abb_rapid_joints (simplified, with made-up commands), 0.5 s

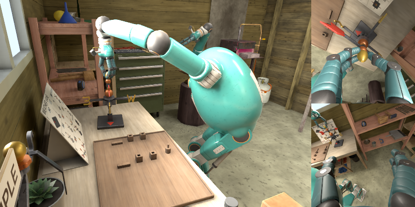R joints 57 74 72 139 -55 112 -38, 286 -295 361, 70 51 -50, 48 -85 -21, 126, tips 0 -75 146, 12 74 147, -12 74 147. L joints -25 138 66 71 -61 99 -3, 534 367 265, 0 0 -100, 91 -41 0, 15, tips 0 17 145, 12 -14 146, -12 -16 146. Torso joints 348. Base. Camera 20 1261 525, 26 -89 -37, -96 -29 2
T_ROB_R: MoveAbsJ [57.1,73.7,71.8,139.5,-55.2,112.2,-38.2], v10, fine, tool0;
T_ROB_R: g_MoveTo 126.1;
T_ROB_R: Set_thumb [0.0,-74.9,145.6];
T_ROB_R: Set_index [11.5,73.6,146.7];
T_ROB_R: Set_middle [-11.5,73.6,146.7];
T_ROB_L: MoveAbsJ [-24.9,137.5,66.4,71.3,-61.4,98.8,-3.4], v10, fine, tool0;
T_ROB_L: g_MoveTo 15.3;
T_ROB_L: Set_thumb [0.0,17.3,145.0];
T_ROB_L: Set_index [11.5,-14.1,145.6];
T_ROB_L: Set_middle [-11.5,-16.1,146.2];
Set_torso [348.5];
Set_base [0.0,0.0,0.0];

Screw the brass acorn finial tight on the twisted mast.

T_ROB_R: MoveAbsJ [57.2,73.7,71.9,139.4,-55.2,112.2,-38.2], v10, fine, tool0;
T_ROB_L: MoveAbsJ [-28.6,136.7,72.5,71.9,-64.1,100.4,-65.1], v50, fine, tool0;
T_ROB_L: g_MoveTo 0.5;
T_ROB_L: Set_thumb [0.0,-2.3,136.0];
T_ROB_L: Set_index [11.5,-0.5,139.9];
T_ROB_L: Set_middle [-11.5,0.8,139.3];
Set_base [-0.1,-0.3,0.0];
